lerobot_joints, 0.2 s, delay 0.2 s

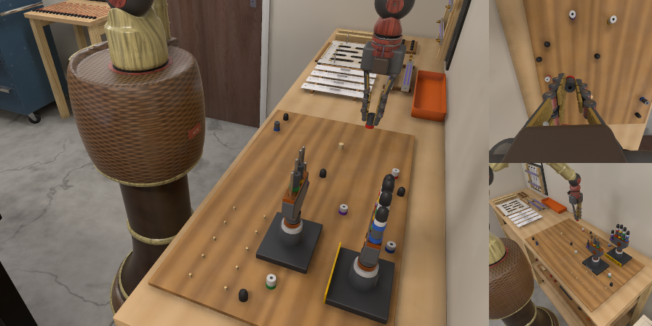R joints -11 29 30 75 0 45 97, 680 123 225, 1 1 -100, -100 -6 -2, 17. Torso joints 416. Base. Camera 783 -794 693, -37 72 -58, 89 46 0
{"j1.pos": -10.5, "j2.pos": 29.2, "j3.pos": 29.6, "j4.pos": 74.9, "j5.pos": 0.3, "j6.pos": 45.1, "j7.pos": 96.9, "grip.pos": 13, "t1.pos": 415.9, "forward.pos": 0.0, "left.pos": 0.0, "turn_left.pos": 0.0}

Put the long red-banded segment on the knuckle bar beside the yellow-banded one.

{"j1.pos": -3.1, "j2.pos": 21.4, "j3.pos": 29.9, "j4.pos": 81.0, "j5.pos": 0.0, "j6.pos": 47.2, "j7.pos": 84.7, "grip.pos": 11, "t1.pos": 415.9, "forward.pos": -0.1, "left.pos": 0.0, "turn_left.pos": 0.0}
